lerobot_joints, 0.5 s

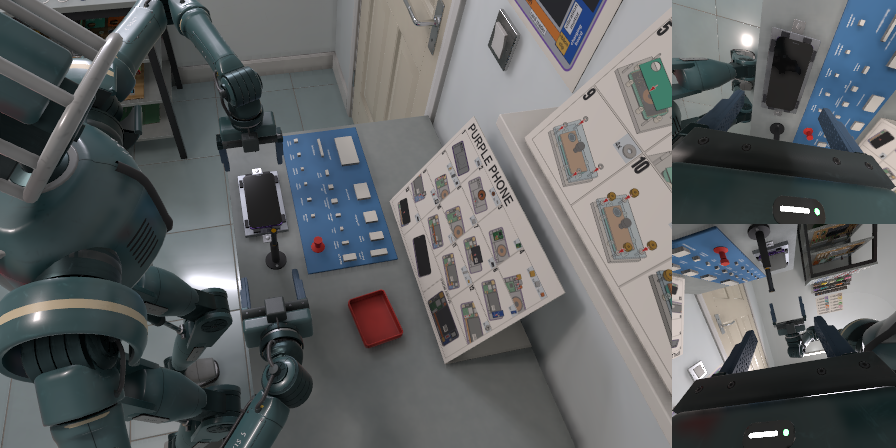R joints 11 63 -28 129 -57 46 -67, 313 -90 190, 1 97 -26, -100 1 0, 80. L joints 99 65 -101 135 -89 86 -21, 321 229 158, 1 0 -100, 100 -1 1, 104. Torso joints 393. Base. Camera 302 -531 1004, 16 55 -82, 97 -22 4
{"right_j1.pos": 11.2, "right_j2.pos": 62.7, "right_j3.pos": -28.4, "right_j4.pos": 129.5, "right_j5.pos": -57.0, "right_j6.pos": 46.5, "right_j7.pos": -67.0, "right_grip.pos": 73, "left_j1.pos": 99.4, "left_j2.pos": 65.0, "left_j3.pos": -100.9, "left_j4.pos": 135.1, "left_j5.pos": -89.4, "left_j6.pos": 85.6, "left_j7.pos": -21.0, "left_grip.pos": 95, "t1.pos": 393.5, "forward.pos": 0.0, "left.pos": 0.0, "turn_left.pos": 0.0}

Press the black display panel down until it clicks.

{"right_j1.pos": 11.2, "right_j2.pos": 62.7, "right_j3.pos": -28.4, "right_j4.pos": 129.4, "right_j5.pos": -57.0, "right_j6.pos": 46.5, "right_j7.pos": -67.0, "right_grip.pos": 73, "left_j1.pos": 101.8, "left_j2.pos": 65.1, "left_j3.pos": -98.3, "left_j4.pos": 135.2, "left_j5.pos": -85.2, "left_j6.pos": 88.3, "left_j7.pos": -21.1, "left_grip.pos": 100, "t1.pos": 393.4, "forward.pos": 0.1, "left.pos": 0.0, "turn_left.pos": 0.0}
